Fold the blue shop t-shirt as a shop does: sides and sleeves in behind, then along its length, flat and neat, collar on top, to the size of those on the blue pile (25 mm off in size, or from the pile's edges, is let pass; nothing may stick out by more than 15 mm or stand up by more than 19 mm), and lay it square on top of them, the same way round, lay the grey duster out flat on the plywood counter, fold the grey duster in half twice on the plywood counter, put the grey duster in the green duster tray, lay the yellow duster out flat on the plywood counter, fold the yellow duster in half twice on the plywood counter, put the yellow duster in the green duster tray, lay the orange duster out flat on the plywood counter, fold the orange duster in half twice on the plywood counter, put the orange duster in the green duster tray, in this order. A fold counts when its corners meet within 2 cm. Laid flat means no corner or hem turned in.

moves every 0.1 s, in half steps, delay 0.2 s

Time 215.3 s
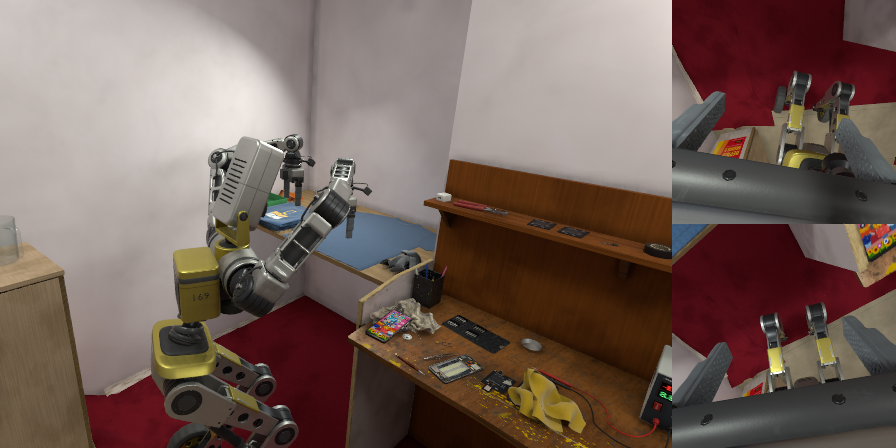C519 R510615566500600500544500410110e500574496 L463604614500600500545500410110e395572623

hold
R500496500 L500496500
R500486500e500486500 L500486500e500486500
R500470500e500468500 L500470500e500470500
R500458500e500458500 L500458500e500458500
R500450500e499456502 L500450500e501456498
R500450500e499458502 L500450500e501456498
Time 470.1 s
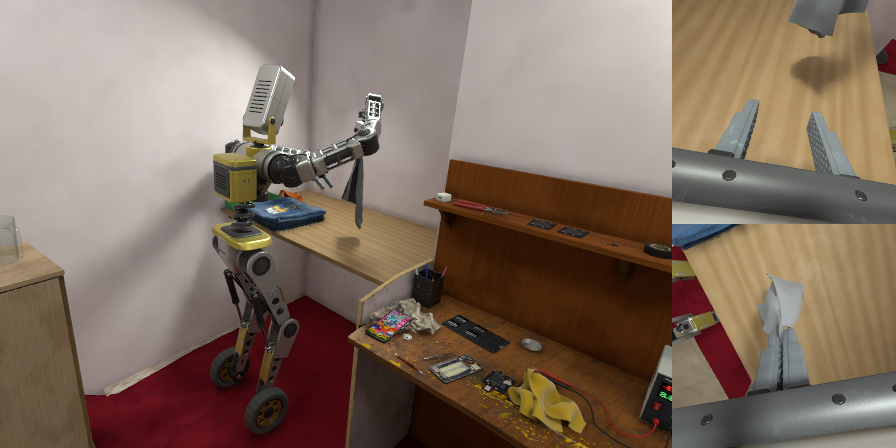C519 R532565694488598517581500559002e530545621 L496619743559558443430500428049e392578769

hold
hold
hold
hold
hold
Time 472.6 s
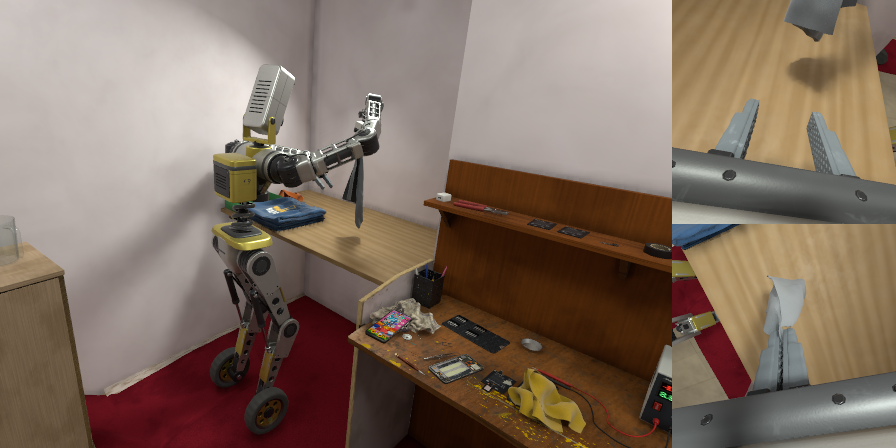C519 R532565694488598517581500559002e530545621 L496619743559558443430500428049e392578769

hold
hold
hold
hold
hold
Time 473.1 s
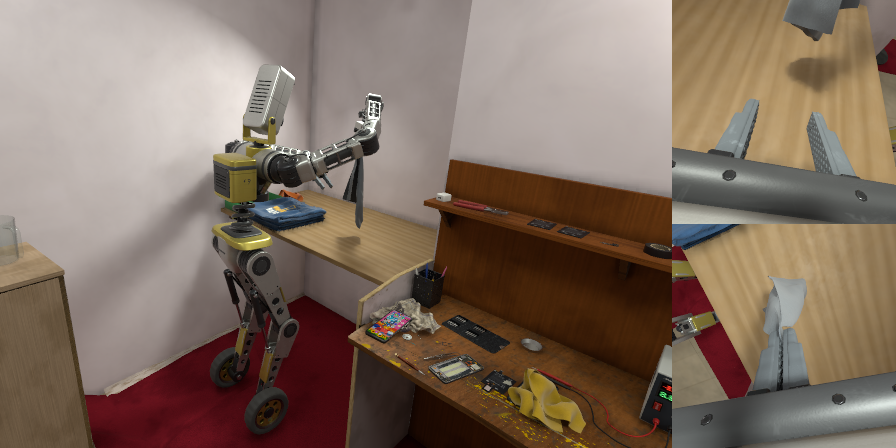C519 R532565694488598517581500559002e530545621 L496619743559558443430500428049e392578769

hold
hold
hold
hold
hold
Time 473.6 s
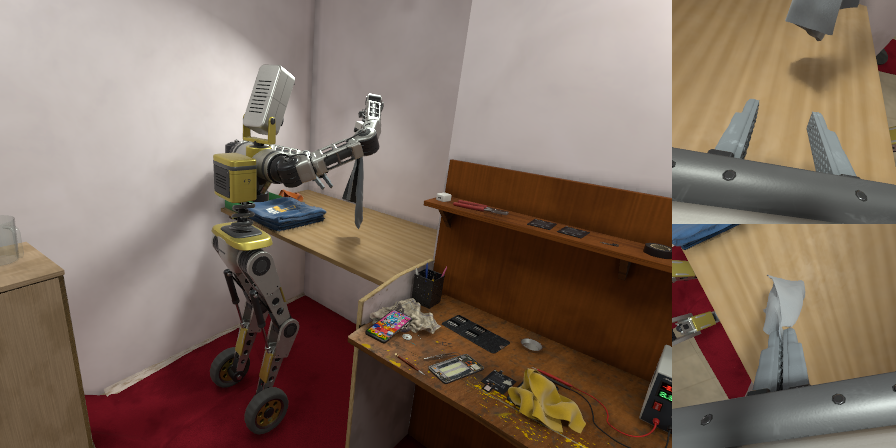C519 R532565694488598517581500559002e530545621 L496619743559558443430500428049e392578769

hold
hold
hold
hold
hold
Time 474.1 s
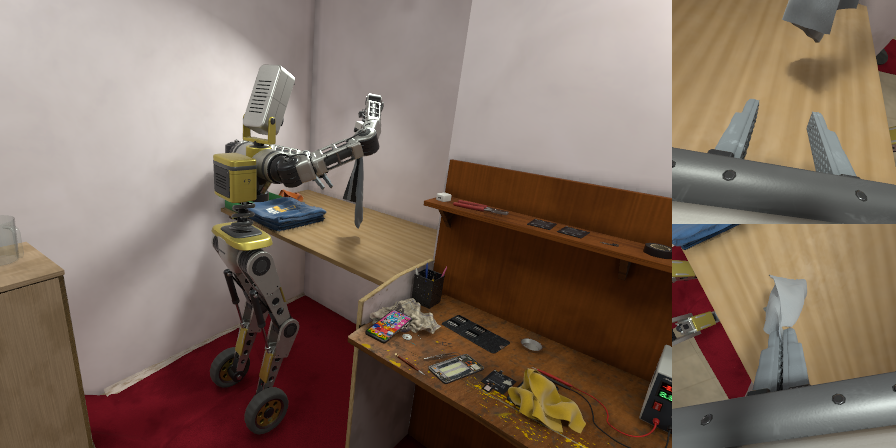C519 R532565694488598517581500559002e530545621 L496619743559558443430500428049e392578769

hold
hold
hold
hold
hold
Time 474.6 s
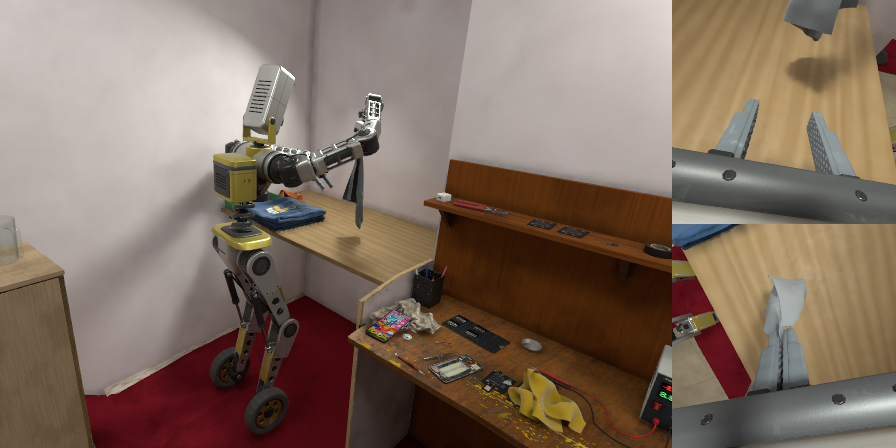C519 R532565694488598517581500559002e530545621 L496619743559558443430500428049e392578769

hold
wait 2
L504500482501490492500
L510500465501482485500
L510502459502478484500
L510500459502478482497
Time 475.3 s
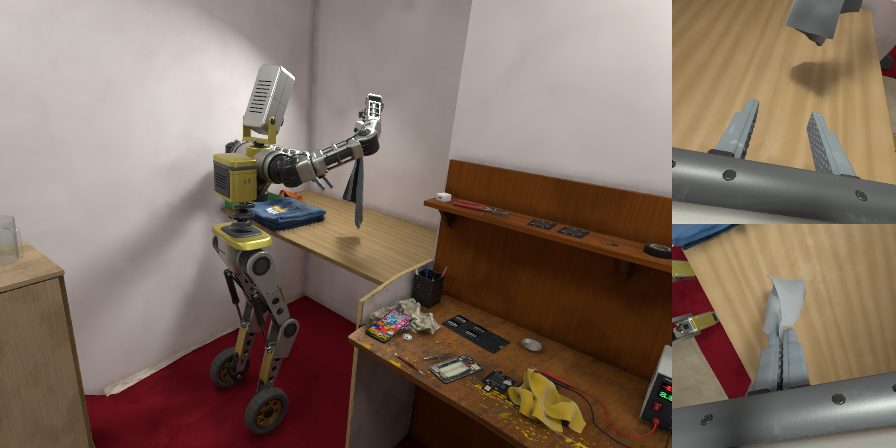C519 R532565694488598517581500559002e530545621 L496620740564555446434503425049e391578769

L510500459500478481500
Re500500500 L513498458500478481500e510462501
L512498460500482483500e535426497
L510496461498486487500e558402491
L508498471500484487500e568400482
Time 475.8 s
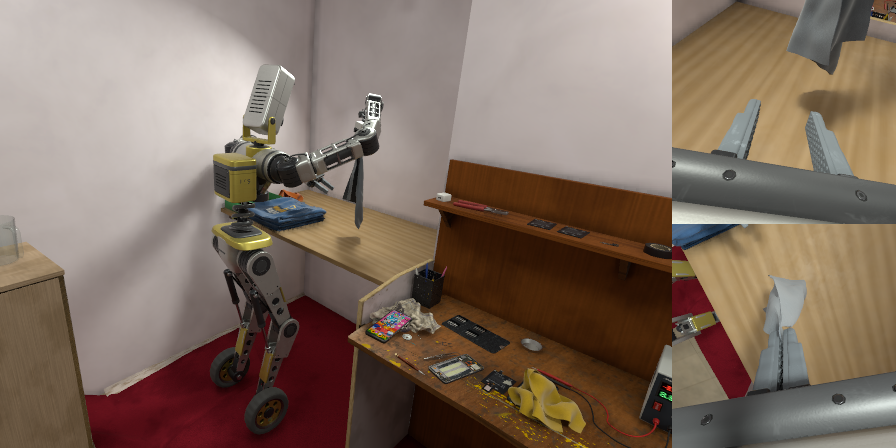C519 R532564694488598517581500559002e530545622 L499619728581543461452513413046e388575769

L507498469501482485497e574422475
L509502469502478484500e571462480
L511502464502476482500e566498487
L511502462502476482500e560528494
L512502460502478482500e554548496
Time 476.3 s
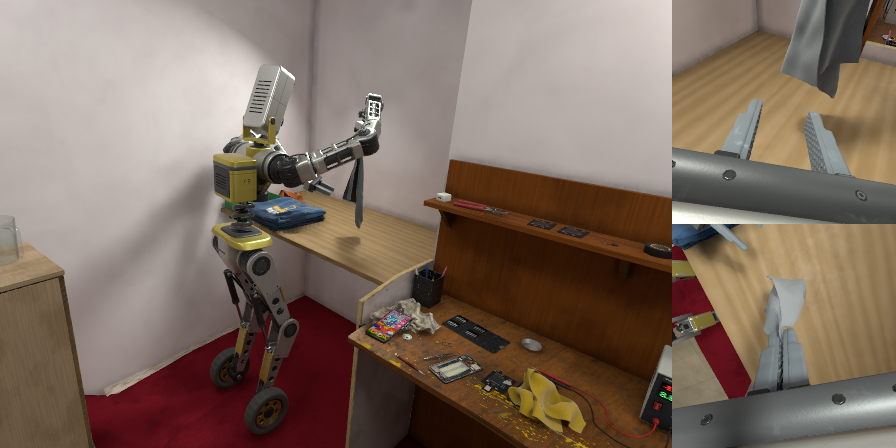C519 R532564694488598517581500559002e530545622 L501619719592531476469518407043e405554764

L512500460500478481497e552560497
L511500457500478483500e551572493
L510500461502480484500e546576489
L506500477500486489500
hold
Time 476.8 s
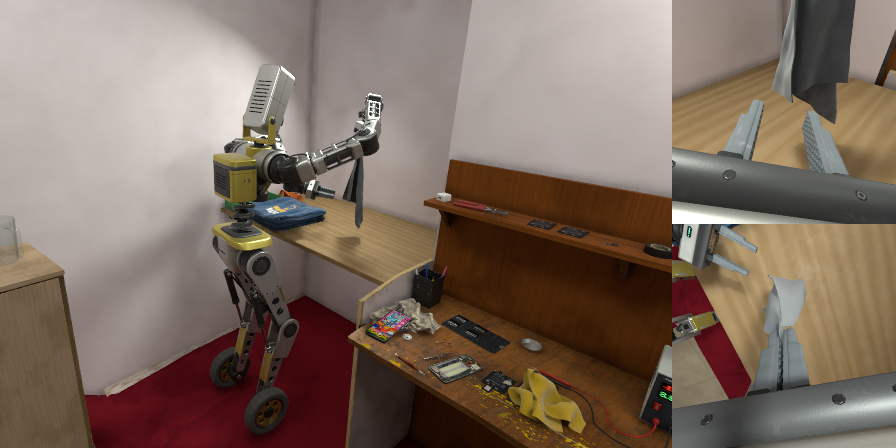C519 R532565694488598517581500559002e530545622 L504620708599516496493522403040e420567762

L500498500501500498500
hold
hold
L522504499e504512499
L540506499500500500497e508528494
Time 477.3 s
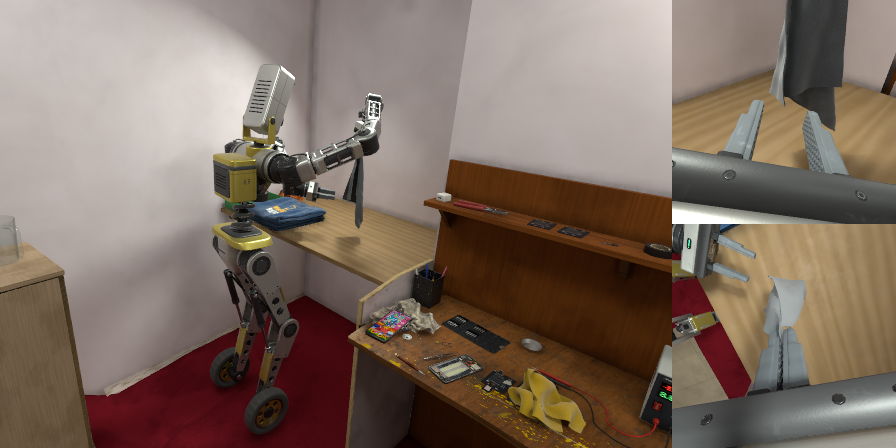C519 R532565694488598517581500559002e530545621 L505619706599512500497523403040e424574761

L545506499
L539506497
L533504497
L528504499500500500497
L519504500
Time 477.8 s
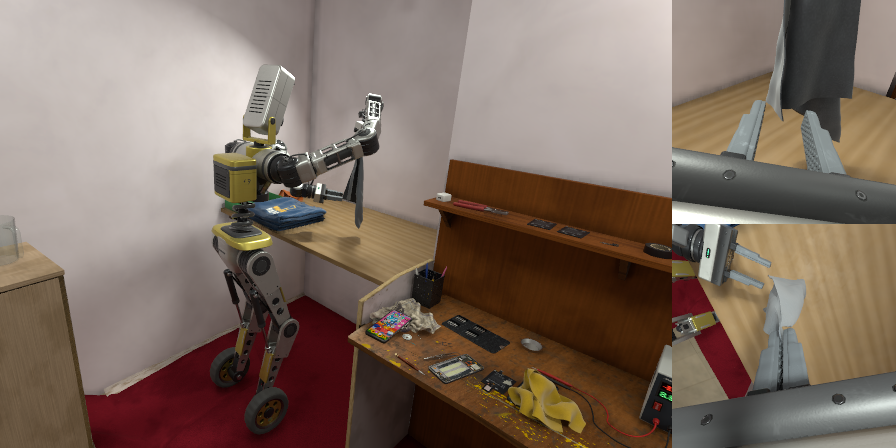C519 R532564694488598517581500559002e530545622 L515621705599512500497523403037e428577759

L513502500
hold
hold
L500500500500500500483
hold
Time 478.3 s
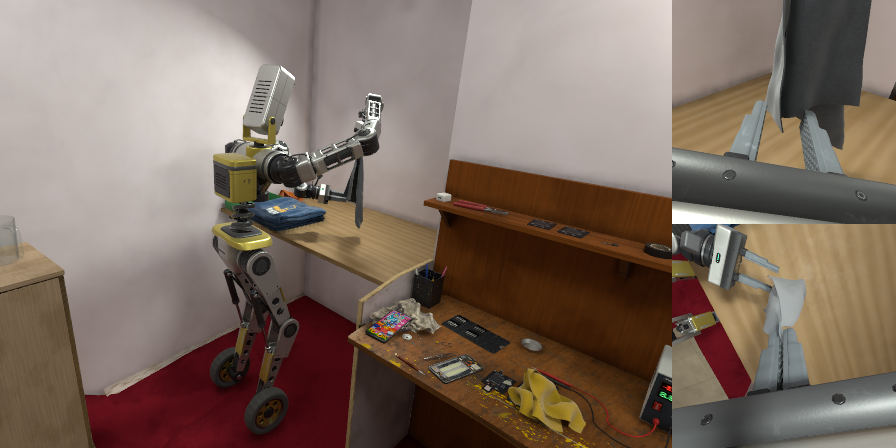C519 R532565694488598517581500559002e530545622 L519621705599512500497523403034e430578757

L500500500500500500483
hold
hold
hold
hold
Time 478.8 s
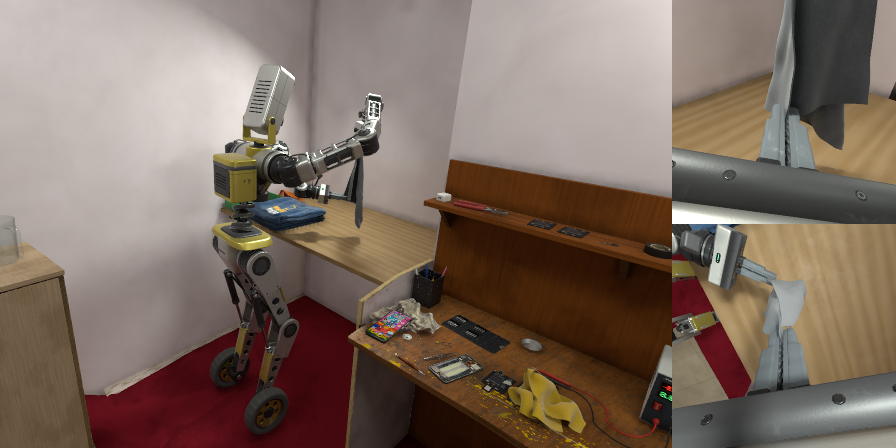C519 R532565694488598517581500559002e530545622 L519621705599512500497523403002e430578757

hold
hold
hold
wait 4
R511504504503498497500 L498492518496510505500
R523510508505494493500 L494482534493522513500
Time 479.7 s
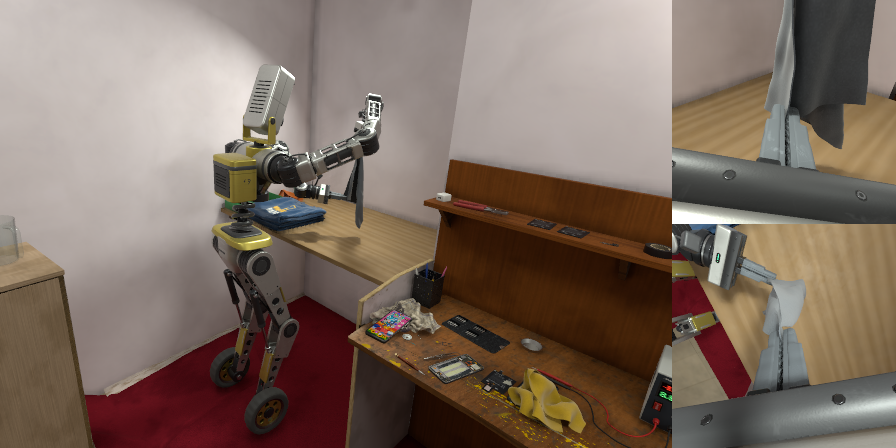C519 R532565694488598517581500559002e530545622 L519621705599512500497523403002e430578757

R528512510506492494500 L490476541495526515500
R528512510506492494500 L490478539495526515500
R528514510507492492500 L494478536493526514500
R526516511505492491500 L496478537493524514500
R526516511507494492500 L496480537493524514500
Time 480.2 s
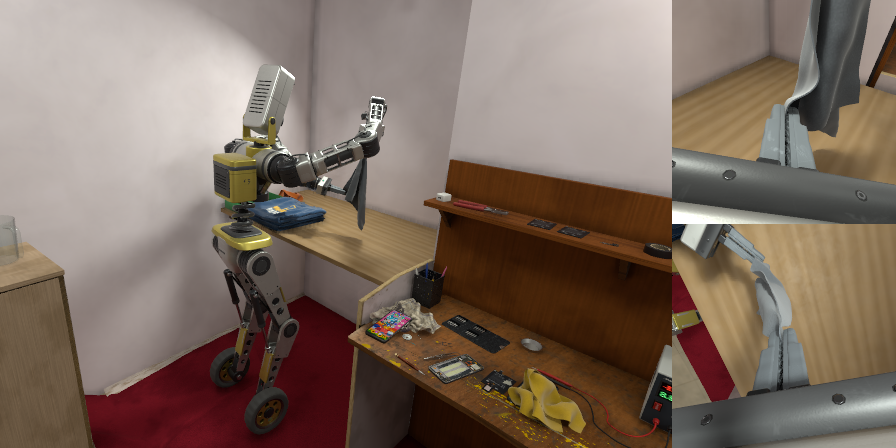C519 R538567696491597521577493564002e531547621 L517616714595522480476517404002e417569764

R528516512507494492500 L496480537493526514500
R525516513506492494500 L497484537495526515500
R524518515506492494500 L497486537495526515500
R524518517507492492500 L500486536495526515500
R524518515505494491500 L501484534497524514500
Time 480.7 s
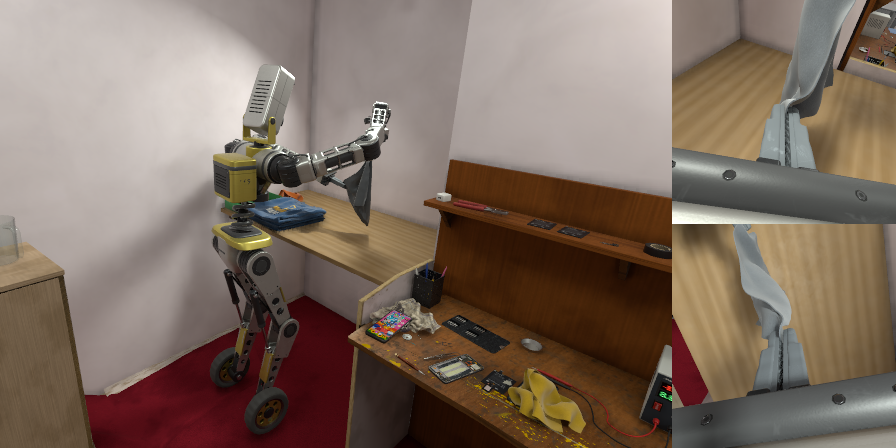C519 R545572699496596526572484568002e532550621 L516611724584533458453507412002e404573767

R523518514507496492500 L502484530508514513500e511496498
R522520516509498493500 L504486531523502512500
R522522516509500493500 L506486532529496513500
R524522517507500492500 L505486534531496513500
R524524517506500494500 L505486534531496513500
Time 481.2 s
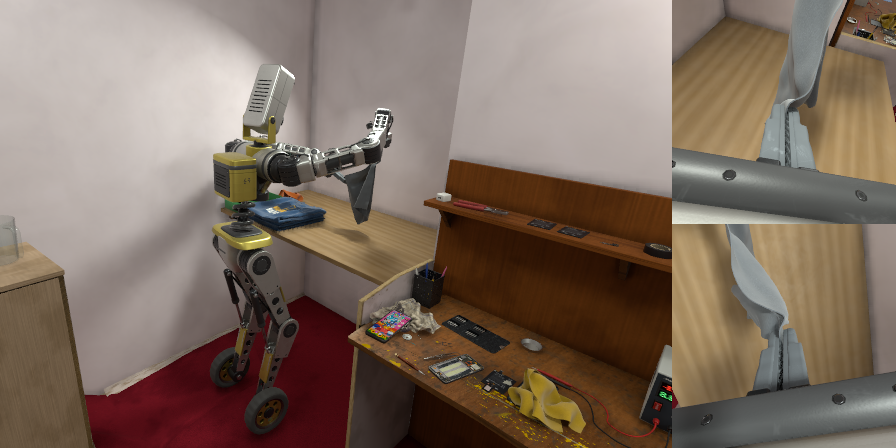C519 R552577703502595532567475570002e533553621 L517607734574547452442508419002e404575767

R524524517507500492500 L508486532531496513500
R522524516509500493500 L509488535531496513500e525442483
R521526518509500493500e502510494 L509488535531496513500
R523528519509500493500 L509488535531496513500
R521526518507500492500 L510488533533496514500
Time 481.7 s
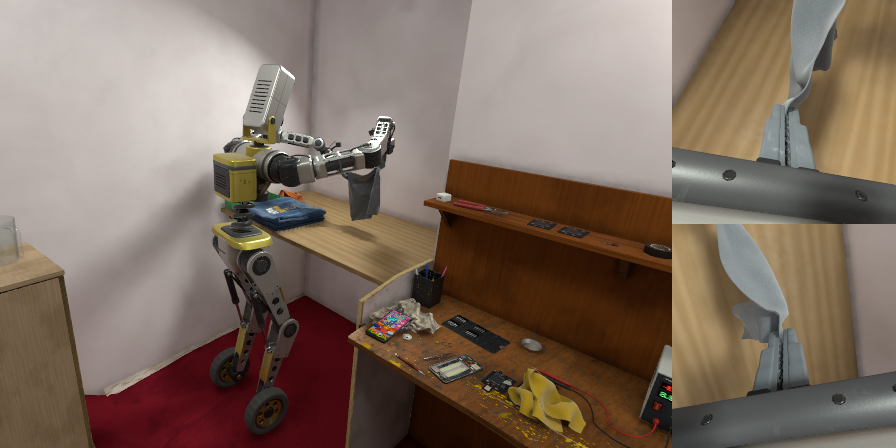C519 R558584708508592539565466568002e534557621 L519603743568567472443524421002e409560765

R521530518507500492500 L512490532531496513500
R522530521509500493500 L514490533531496513500
R522530521509500493500 L513490534531496513500
R520530520507500492500 L516490533531496513500
R520532520507500492500 L516492531531496513500e539470467
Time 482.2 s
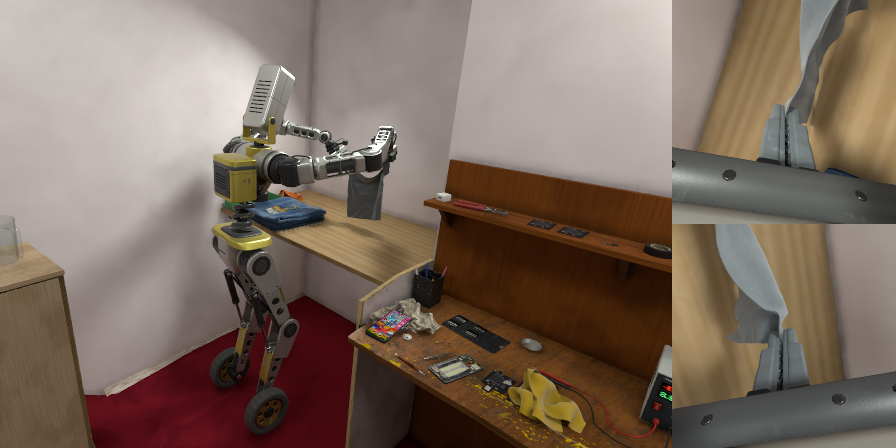C519 R564592713515588545562456565002e535561622 L522600752560580496442540429002e417549759

R520532520508500494500 L515492529530498511500e537472468
R512518513 L510494519519498507500e522486480
hold
R499498502501500498500 L499500502502500501500
hold
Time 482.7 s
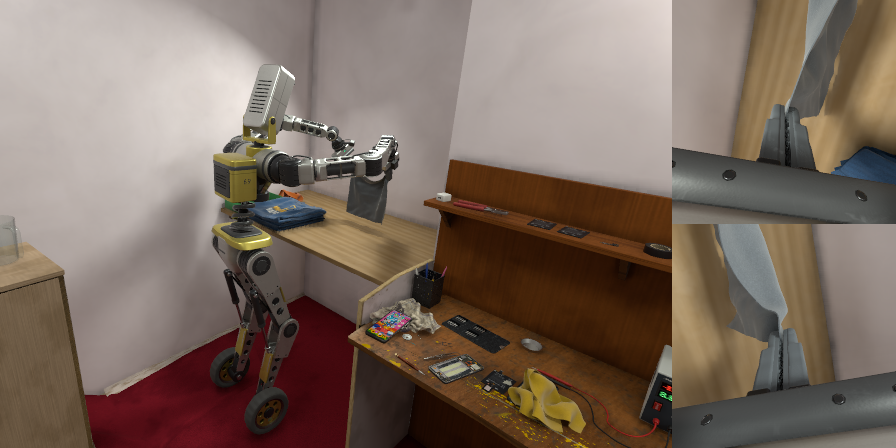C519 R568599717519585550560450562002e536565623 L526598759552584517440550437002e425542751

hold
hold
hold
hold
hold
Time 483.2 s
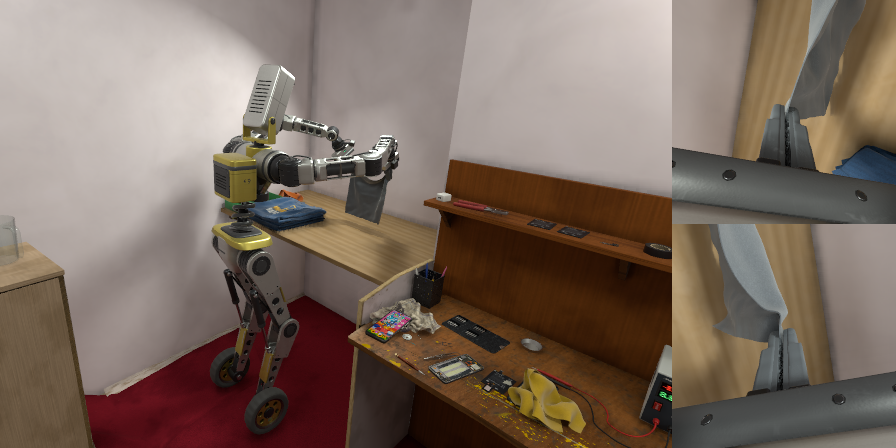C519 R568598717519585550560450562002e536565623 L526598759552584517440550438002e426542751

hold
hold
hold
hold
hold
